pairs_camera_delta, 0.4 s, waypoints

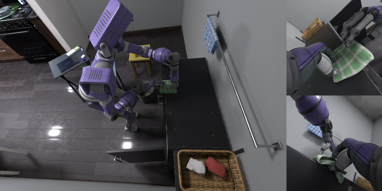R 155 -88 1113, 98 14 17, 21 -49 -84, 31, tips 15 22 124, 21 69 125, 4 68 125, -12 69 122. L 248 -93 1119, 21 51 83, 4 -86 51, 30, tips 15 -24 124, 20 -70 125, 4 -69 125, -13 -70 122. Base. Camera 1750, -15 -52 -84

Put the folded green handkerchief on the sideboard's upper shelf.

R: position x=+0 y=+0 z=+0 grip=-15 thumb thumb_x=+0 thumb_y=+7 thumb_z=+0 index index_x=+0 index_y=-8 index_z=+0 middle middle_x=+0 middle_y=-8 middle_z=+0 ring ring_x=+0 ring_y=-9 ring_z=+0 | L: position x=+0 y=+0 z=+0 grip=-21 thumb thumb_x=+1 thumb_y=-15 thumb_z=-3 index index_x=+0 index_y=+7 index_z=-1 middle middle_x=+0 middle_y=+4 middle_z=-1 ring ring_x=+0 ring_y=+5 ring_z=+0 | base forward=+0 left=+0 turn_left=+0.0
